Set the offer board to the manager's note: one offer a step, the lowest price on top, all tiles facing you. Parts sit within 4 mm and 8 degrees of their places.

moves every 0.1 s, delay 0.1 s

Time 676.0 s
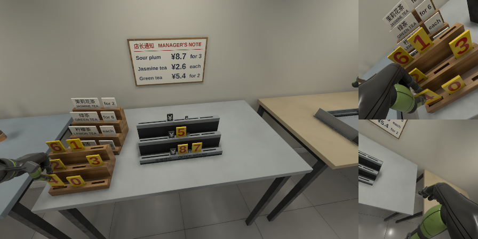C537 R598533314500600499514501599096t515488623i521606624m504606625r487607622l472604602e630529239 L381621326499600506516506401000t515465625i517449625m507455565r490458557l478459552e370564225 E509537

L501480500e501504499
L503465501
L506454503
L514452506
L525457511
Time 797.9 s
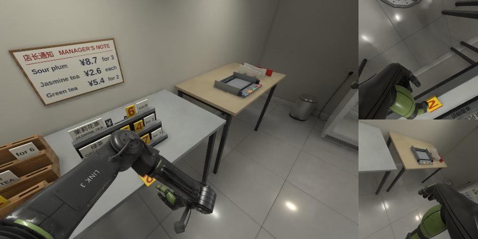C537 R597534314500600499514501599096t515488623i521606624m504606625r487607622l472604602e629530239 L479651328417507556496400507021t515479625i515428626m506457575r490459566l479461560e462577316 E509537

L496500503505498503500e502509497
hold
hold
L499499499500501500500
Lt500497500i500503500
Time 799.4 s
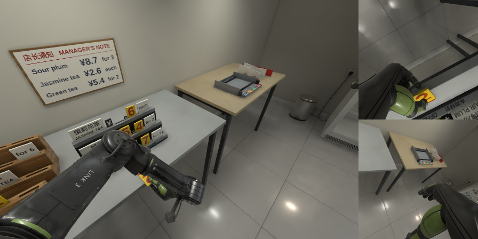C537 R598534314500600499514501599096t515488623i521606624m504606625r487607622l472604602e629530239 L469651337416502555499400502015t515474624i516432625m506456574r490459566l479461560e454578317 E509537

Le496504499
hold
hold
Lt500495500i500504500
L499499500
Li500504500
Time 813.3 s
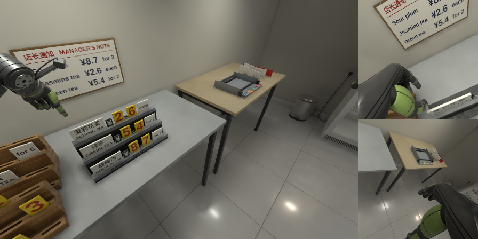C537 R598534314500600499514501599096t515488623i521606624m504606625r487607622l472604602e630530239 L390577365514598516573501432015t515475624i515432626m507457574r491460566l479461559e373547269 E509537

hold
hold
L501498499
hold
hold
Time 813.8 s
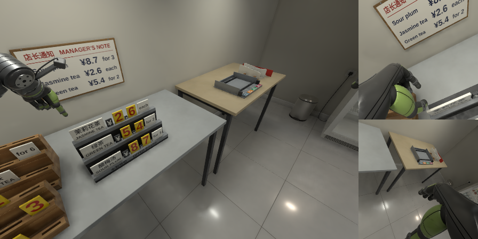C537 R598534314500600499514501599096t515488623i521606624m504606625r487607622l472604602e630530239 L390576365514598516573501432015t515475624i515432626m507457574r491460566l479461559e374547269 E509537

hold
hold
hold
hold
hold
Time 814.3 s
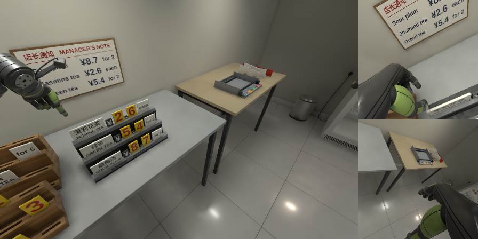C537 R598534314500600499514501599096t515488623i521606624m504606625r487607622l472604602e630530239 L390576365514598516573501432015t515475624i515432626m507457574r491460566l479461559e374547269 E509537

done
